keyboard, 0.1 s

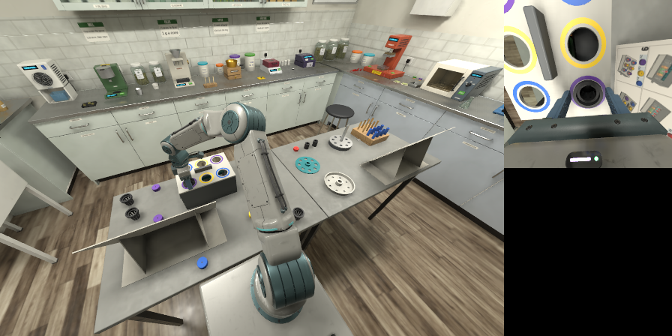R -305 620 526, 0 100 0, 42 0 -91, 66. Base. Camera 1623, 0 71 71, 100 0 0

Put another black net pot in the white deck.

> r7
